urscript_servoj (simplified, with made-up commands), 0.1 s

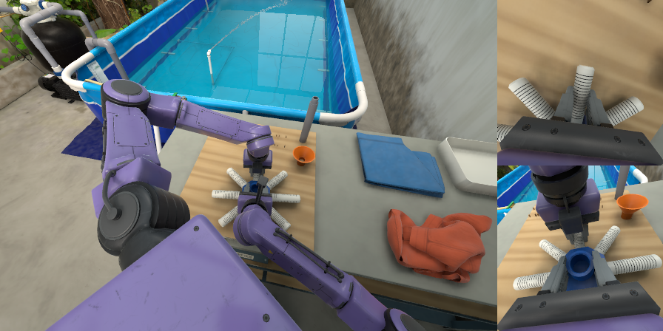R joints 47 -12 86 91 -25 81 43, 353 291 96, 61 56 -55, 68 -74 0, 45. L joints 112 76 44 119 52 77 67, 425 358 52, 10 9 -99, 69 -73 0, 26. Torso joints 770. Base. Head 47 53. Camera 101 55 678, 41 44 -80, 73 -68 0
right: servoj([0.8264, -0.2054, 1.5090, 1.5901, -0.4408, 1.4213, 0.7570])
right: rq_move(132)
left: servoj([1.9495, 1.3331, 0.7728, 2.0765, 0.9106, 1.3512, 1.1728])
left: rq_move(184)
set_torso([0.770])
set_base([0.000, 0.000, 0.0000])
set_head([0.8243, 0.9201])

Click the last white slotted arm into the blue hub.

right: servoj([0.8233, -0.2058, 1.5147, 1.5709, -0.4347, 1.3834, 0.7626])
right: rq_move(159)
left: servoj([1.9441, 1.3218, 0.7782, 2.0445, 0.9599, 1.3431, 1.1428])
left: rq_move(254)
set_base([0.000, 0.000, -0.0005])
set_head([0.8227, 0.9188])
